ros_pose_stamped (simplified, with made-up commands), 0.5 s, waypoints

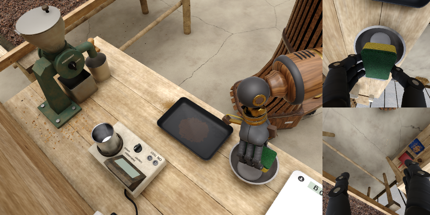R 700 -236 244, 0 0 -100, 0 100 0, 126, tips 0 -75 145, 23 74 147, 0 74 147, -23 74 147. L 378 721 126, -17 29 -94, -65 -75 -12, 54, tips 0 38 145, 23 -34 147, 0 -34 147, -23 -33 147. Camera 598 1014 841, 7 -57 -82, -99 4 -12
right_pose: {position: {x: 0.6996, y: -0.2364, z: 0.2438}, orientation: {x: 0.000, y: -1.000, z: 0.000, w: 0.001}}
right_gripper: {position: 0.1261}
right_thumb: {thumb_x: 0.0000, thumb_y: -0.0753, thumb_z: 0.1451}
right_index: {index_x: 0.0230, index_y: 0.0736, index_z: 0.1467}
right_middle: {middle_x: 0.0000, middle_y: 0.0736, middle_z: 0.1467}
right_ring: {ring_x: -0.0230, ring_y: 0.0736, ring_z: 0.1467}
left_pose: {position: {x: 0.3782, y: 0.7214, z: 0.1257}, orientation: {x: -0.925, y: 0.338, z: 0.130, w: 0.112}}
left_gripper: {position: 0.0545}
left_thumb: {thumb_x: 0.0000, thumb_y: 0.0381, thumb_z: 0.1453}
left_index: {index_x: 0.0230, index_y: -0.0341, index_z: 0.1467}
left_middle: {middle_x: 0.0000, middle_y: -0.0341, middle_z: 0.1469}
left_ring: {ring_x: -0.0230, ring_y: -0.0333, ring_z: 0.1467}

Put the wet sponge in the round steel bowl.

right_pose: {position: {x: 0.6994, y: -0.2351, z: 0.2443}, orientation: {x: 0.002, y: -1.000, z: 0.000, w: 0.000}}
left_pose: {position: {x: 0.3754, y: 0.7237, z: 0.1266}, orientation: {x: -0.926, y: 0.337, z: 0.130, w: 0.112}}
left_gripper: {position: 0.0394}
left_thumb: {thumb_x: 0.0000, thumb_y: 0.0353, thumb_z: 0.1449}
left_index: {index_x: 0.0230, index_y: -0.0318, index_z: 0.1460}
left_middle: {middle_x: 0.0000, middle_y: -0.0326, middle_z: 0.1467}
left_ring: {ring_x: -0.0230, ring_y: -0.0322, ring_z: 0.1458}
